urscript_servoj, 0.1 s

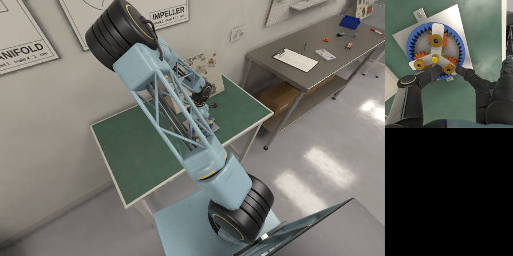R joints -25 48 -50 124 63 40 125, 568 -141 62, 0 0 -100, -97 25 0, 30, tips 0 -28 175, 30 120 161, 0 25 178, -30 119 162. Torso joints 574. Camera 7 171 868, 55 -27 -79, -44 -90 0
servoj([-0.4426, 0.8313, -0.8786, 2.1637, 1.0932, 0.6990, 2.1779])
rq_move(205)
set_thumb([0.000, -0.028, 0.175])
set_index([0.030, 0.120, 0.161])
set_middle([0.000, 0.025, 0.178])
set_ring([-0.030, 0.119, 0.162])
set_torso([0.574])

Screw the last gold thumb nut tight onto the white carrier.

servoj([-0.4439, 0.8301, -0.8804, 2.1636, 1.0909, 0.7005, 2.1797])
rq_move(198)
set_thumb([0.000, -0.031, 0.176])
set_index([0.030, 0.122, 0.159])
set_middle([0.000, 0.028, 0.179])
set_ring([-0.030, 0.121, 0.160])
